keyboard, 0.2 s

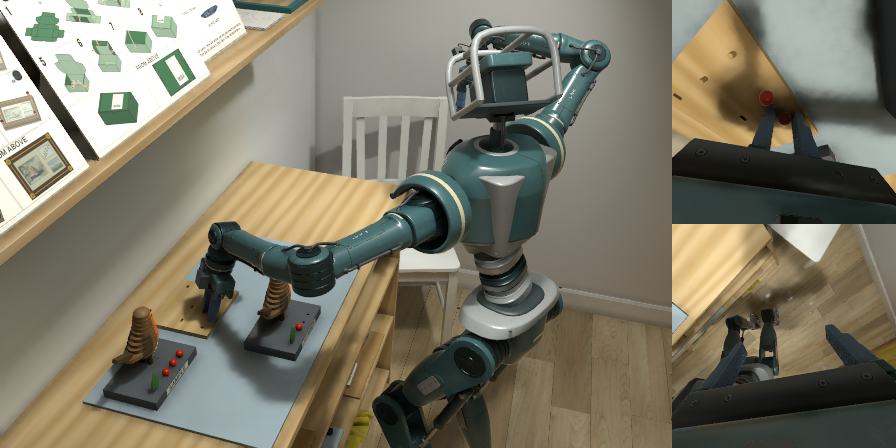R 397 792 1907, 0 100 0, 68 0 73, 110. L -278 1094 1353, -23 97 -12, 46 0 -89, 25. Base. Camera 1979, 1 53 85, 100 -2 0

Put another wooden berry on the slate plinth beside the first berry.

L> x18
